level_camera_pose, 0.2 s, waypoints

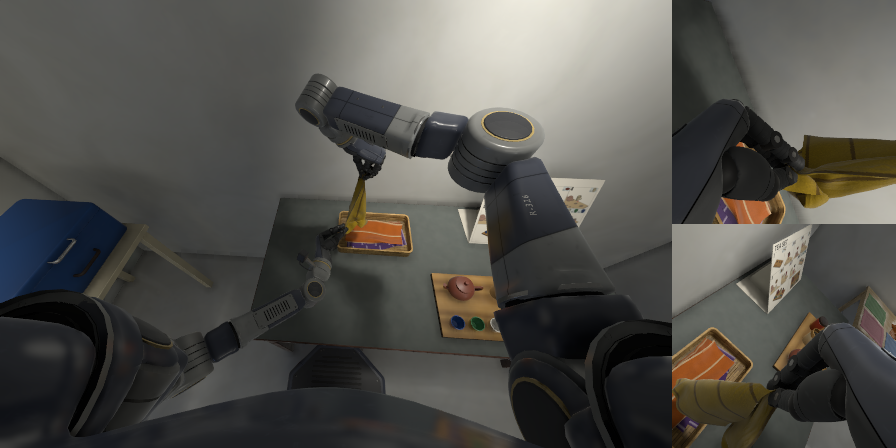R 78 426 453, 0 100 0, 99 0 12, 0, tips 15 41 126, 22 50 125, 5 47 125, -10 43 56, -22 42 51. L 23 625 402, 77 -8 63, 55 -40 -73, 0, tips 13 -41 125, 26 -47 125, 4 -52 126, -10 -43 56, -22 -41 51. Base. Head 3 56. Camera 871, 0 83 56, 100 0 0
R520607363500600500599500512000t500500500i500500500m500500500r500500500l500500500 L506656350577492563555460427000t500500500i500500500m500500500r500500500l500500500 B500500500 E500500

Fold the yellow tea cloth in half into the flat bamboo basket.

R520607363500600500599500513000t502526490i498490496m500490494r499500499l501499501 L506656351578492563555460427000t505476490i495509496m501512493 B500499500
